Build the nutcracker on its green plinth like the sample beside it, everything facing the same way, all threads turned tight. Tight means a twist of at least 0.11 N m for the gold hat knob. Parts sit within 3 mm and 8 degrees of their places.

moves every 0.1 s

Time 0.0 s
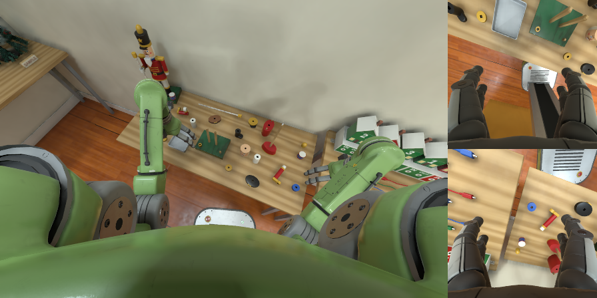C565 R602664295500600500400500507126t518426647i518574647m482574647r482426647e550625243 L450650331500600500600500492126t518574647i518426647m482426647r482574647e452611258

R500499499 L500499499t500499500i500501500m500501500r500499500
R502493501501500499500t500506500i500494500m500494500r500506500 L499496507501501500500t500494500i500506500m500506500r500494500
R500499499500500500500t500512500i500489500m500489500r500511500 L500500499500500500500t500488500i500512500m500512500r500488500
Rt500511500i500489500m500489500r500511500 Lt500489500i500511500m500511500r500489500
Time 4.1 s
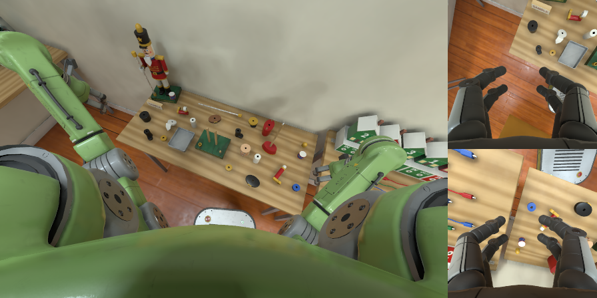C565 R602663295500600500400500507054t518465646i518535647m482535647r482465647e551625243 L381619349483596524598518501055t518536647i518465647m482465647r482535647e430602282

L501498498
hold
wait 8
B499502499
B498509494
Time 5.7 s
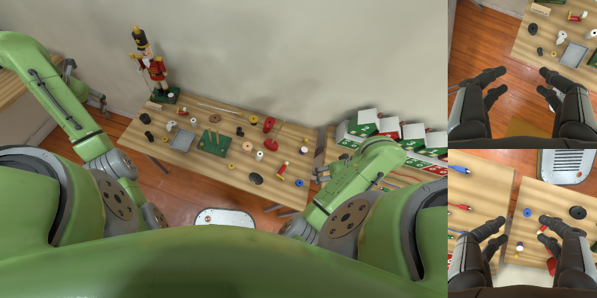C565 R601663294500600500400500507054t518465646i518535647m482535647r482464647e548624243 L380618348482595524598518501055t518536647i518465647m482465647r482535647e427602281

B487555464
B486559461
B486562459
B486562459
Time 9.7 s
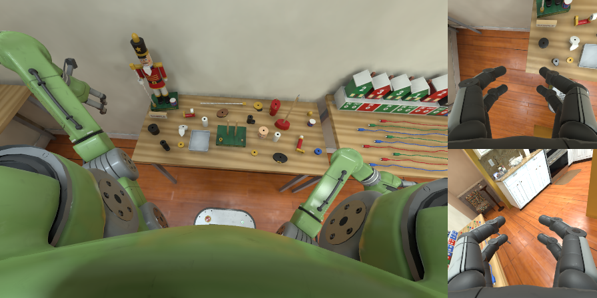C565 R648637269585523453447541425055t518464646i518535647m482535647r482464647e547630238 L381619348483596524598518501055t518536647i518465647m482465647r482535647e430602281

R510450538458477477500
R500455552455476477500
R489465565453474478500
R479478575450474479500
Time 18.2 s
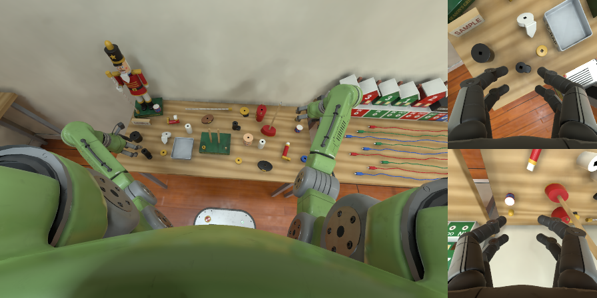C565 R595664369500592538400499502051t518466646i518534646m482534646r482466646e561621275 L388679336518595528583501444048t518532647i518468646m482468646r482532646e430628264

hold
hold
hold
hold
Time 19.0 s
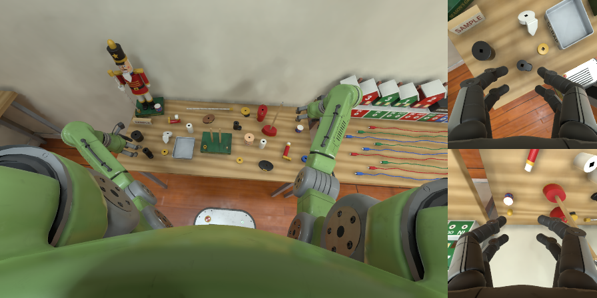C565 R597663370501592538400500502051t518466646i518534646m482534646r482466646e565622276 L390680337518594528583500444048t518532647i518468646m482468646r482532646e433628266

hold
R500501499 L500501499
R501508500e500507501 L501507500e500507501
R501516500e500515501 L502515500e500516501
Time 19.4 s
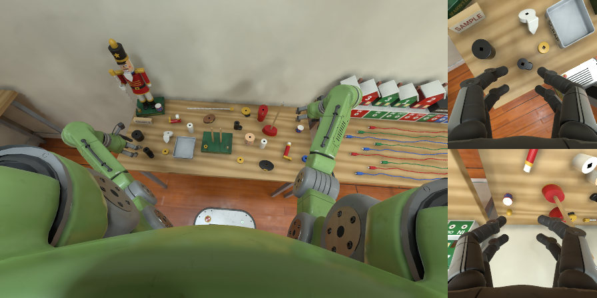C565 R597662370501592539400500502051t518466646i518534646m482534646r482466646e566622277 L390681338519594528583500444048t518532647i518468646m482468646r482532646e435629267

R501522499e500521501 L501522500e500522500
R500524499e500523500 L500524500e500523500
R500524499e500523500 L499524499e500523500
R500520499e500522501 L500519499e500522500
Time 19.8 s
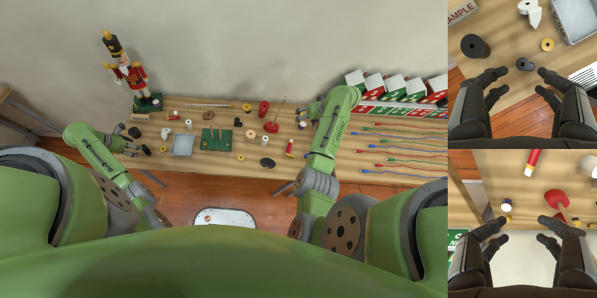C565 R597663370501592539400500502051t518466646i518534646m482534646r482466646e566622277 L391682337519594528583500444048t518532647i518468646m482468646r482532646e434629267

R500512499e501517502 L500511499e500517501
hold
hold
hold
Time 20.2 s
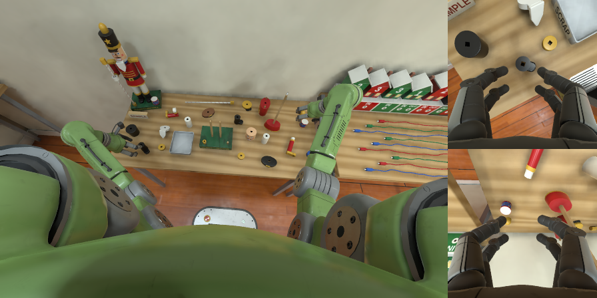C565 R597662370501592539400500502051t518466646i518534646m482534646r482466646e566622277 L390680337519594528583500444048t518532647i518468646m482468646r482532646e434629267

hold
hold
R505508501504504499500
R511518503508508498500
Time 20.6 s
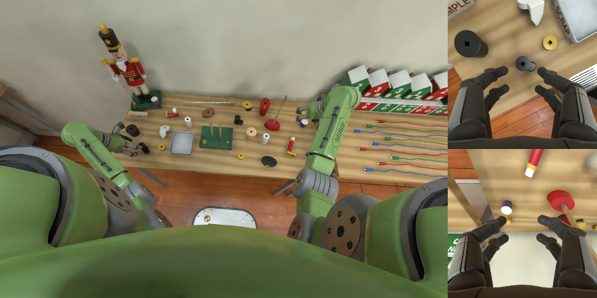C565 R599664371503591542400501506051t518466646i518534646m482534646r482466646e566622277 L390680337519594528583500444048t518532647i518468646m482468646r482532646e434629267

R515527505513513496500
R518532507517517496500
R519535509519518496500
R518534511519516496500
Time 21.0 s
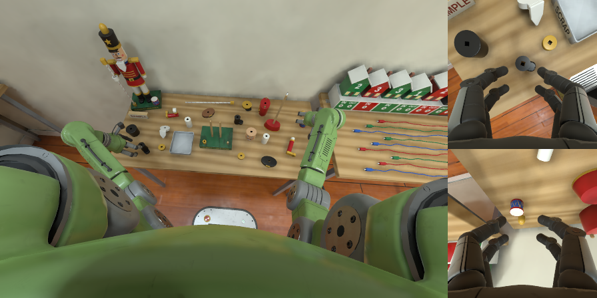C565 R606677375519579558404501529051t518466646i518534646m482534646r482466646e563630269 L390680338519594528583500444048t518532647i518468646m482468646r482532646e434629267

R513527512514511497500
R509519511508506498500
R504510507
R501504502
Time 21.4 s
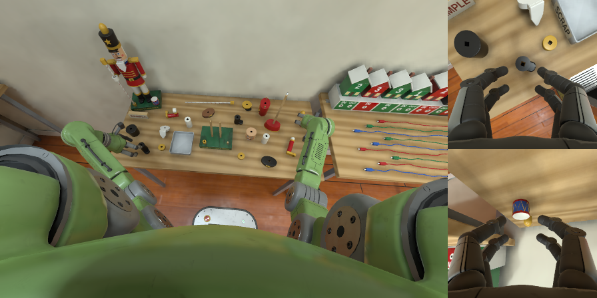C565 R609684379525572564407500536051t518466646i518534646m482534646r482466646e562633269 L390680337519594528583500444048t518532647i518468646m482468646r482532646e434629267

hold
hold
R503504504501501500500
R505510509
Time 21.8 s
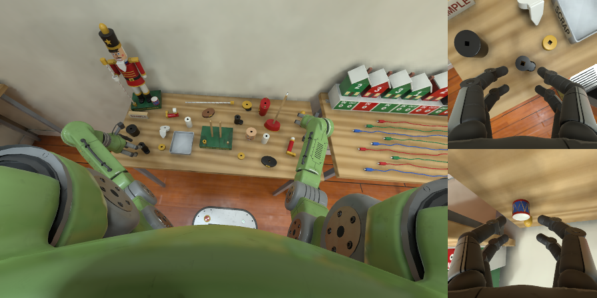C565 R610686381526572565407500537051t518466646i518534646m482534646r482466646e563633270 L390680338519594528583500444048t518532647i518468646m482468646r482532646e434629267

R506514512500502500500
R506514512500502500500t500502500i500498500m500498500r500502500
R505512510t500508500i500492500m500492500r500508500
R504509507501501500500t500512500i500489500m500489500r500512500
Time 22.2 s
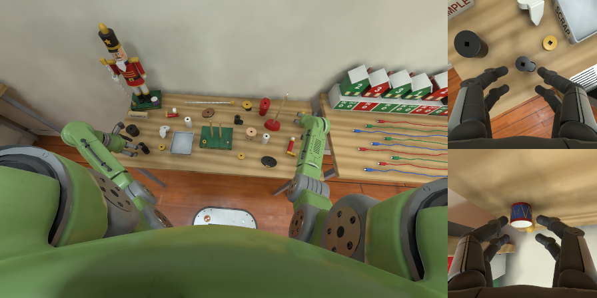C565 R612691386527572564408500539042t518471646i518529646m482529646r482470646e565632275 L390680337519594528583500444048t518532647i518468646m482468646r482532646e434629267

R503504503t500511500i500489500m500489500r500512500
R501501500t500502500i500497500m500497500r500503500
Rt500504498i500491498m500493498r500506498
Rt500509497i500485495m500488496r500511496
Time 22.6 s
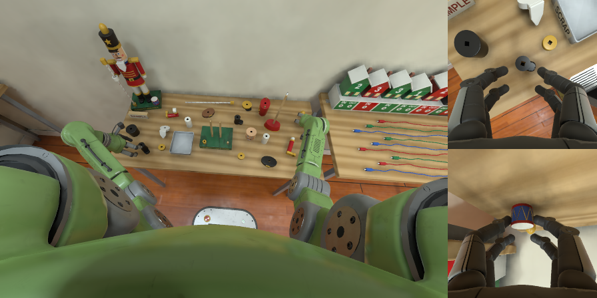C565 R613692386527571564408500539032t518476646i518524646m482520645r482480645e565632277 L390680337519594528583500444048t518532647i518468646m482468646r482532646e434629267

Rt500511496i500484494m500487495r500513495
Rt500513497i500483495m500489497r500511497
Rt500513496
R500497499
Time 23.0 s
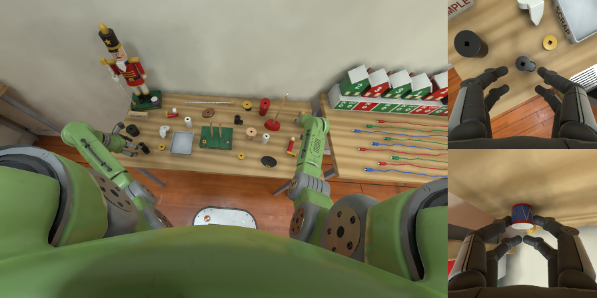C565 R613692386527571564408500539030t518477646i518524646m482508642r482492642e565632277 L390680337519594528583500444048t518532647i518468646m482468646r482532646e434629267

R498487498499499500500m500499500
R495475496499497500500
R485464490497492500500
R473458483495487501500
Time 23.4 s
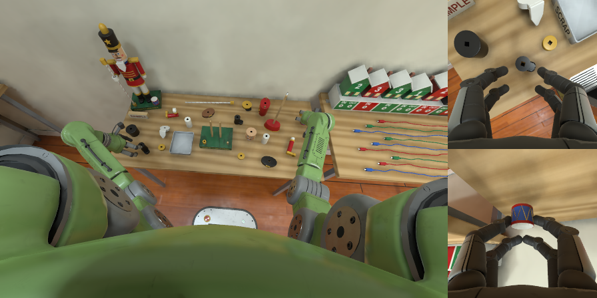C565 R610683384524573564406501534030t518477646i518524646m482508642r482492642e564631273 L390680337519594528583500444048t518532647i518468646m482468646r482532646e434629267

R464456477494483501500
R459457474494480500500
R457458473494478500500
R456459473495477501500
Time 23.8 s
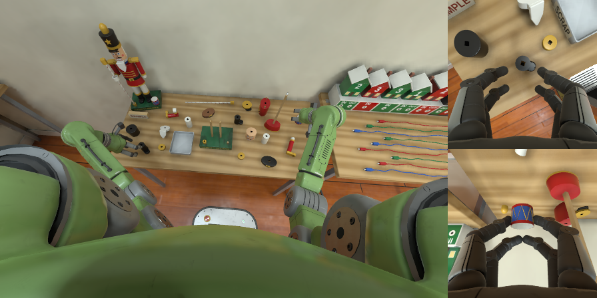C565 R591663373505579562400503504030t518477646i518524646m482508642r482492642e560630265 L390680338519594528583500444048t518532647i518468646m482468646r482532646e434629267

R456460473495477502500
R455462473496476502500
R451469475497475502500
R446482478498475502500
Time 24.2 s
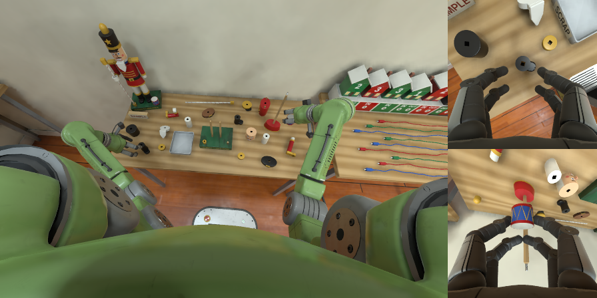C565 R571650362484581556404501471030t518477646i518524646m482508642r482492642e557627260 L390680338519594528583500444048t518532647i518468646m482468646r482532646e434629267

R445504485499475502500
R446525491499476503500
R446536495500477503500
R445536496502477504500
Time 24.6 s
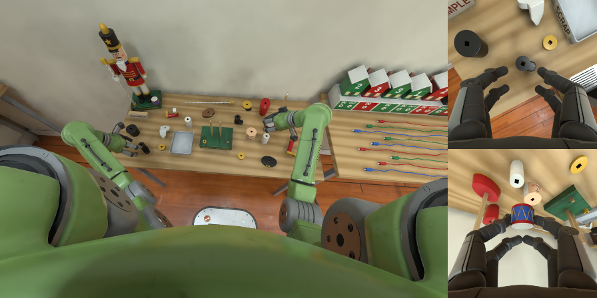C565 R548659359464581547419499441030t518477646i518524646m482508642r482492642e554629257 L391680338519594528583500444048t518532647i518468646m482468646r482532646e434629267

R444530494503478504500
R441523491503479504500
R438517488504480504500
R438515487504482504500
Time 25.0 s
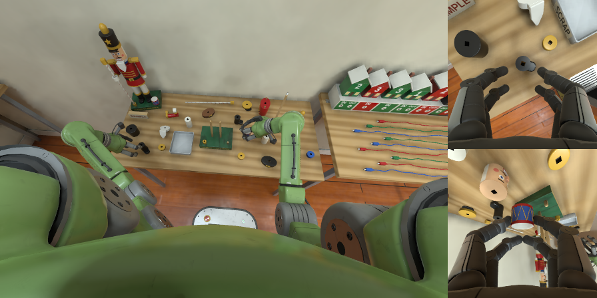C565 R522669355448576538440498420030t518477646i518524646m482508642r482492642e552632255 L391680338519594528583500444048t518532647i518468646m482468646r482532646e435629267

R442516488504484504500
R448518489504486504500
R463520492503490503500
R480520495502494502500
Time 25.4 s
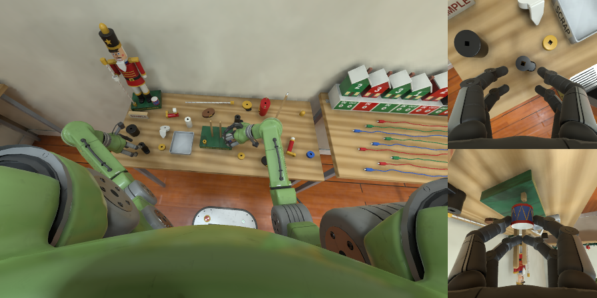C565 R504675351440573532453500411030t518477646i518524646m482508642r482492642e550634255 L391680338519594528583500444048t518532647i518468646m482468646r482532646e435629267

R493514497
hold
R500500499500500501500
hold
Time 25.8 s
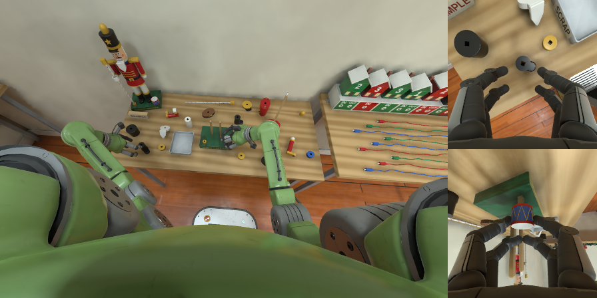C565 R502679351438572531456500410030t518477646i518524646m482508642r482492642e550635255 L391680338519594528583500444048t518532647i518468646m482468646r482532646e435629267

hold
hold
hold
R502499500
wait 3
R502502499501501500500
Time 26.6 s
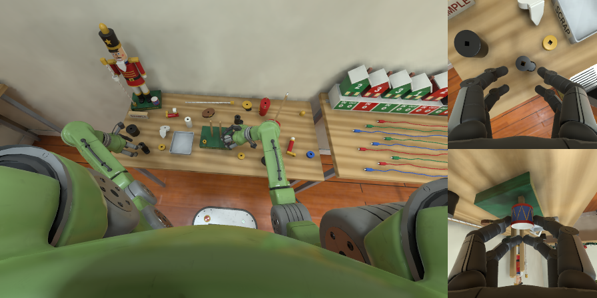C565 R503679351438572531455500410030t518477646i518524646m482508642r482492642e550635255 L391680338519594528583500444048t518532647i518468646m482468646r482532646e435629267

R504504499502502501500
R503505499501502501500
R501504499
R501503500
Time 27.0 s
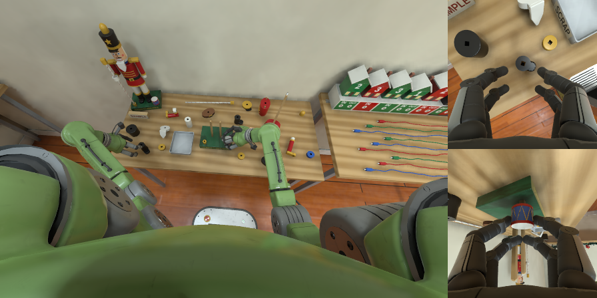C565 R503681351438571533454501411030t518477646i518524646m482508642r482492642e550636254 L391680338519594528583500444048t518532647i518468646m482468646r482532646e435629267

R501503500
R501504499
R501505499
hold
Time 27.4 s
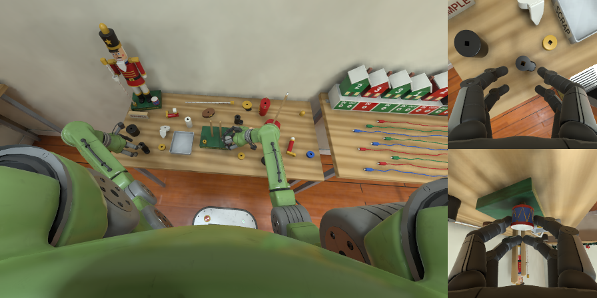C565 R503681351438571533454501411030t518477646i518524646m482508642r482492642e550636254 L391680338519594528583500444048t518532647i518468646m482468646r482532646e435629268

hold
hold
R500499499503500499500
R500496498505501498500
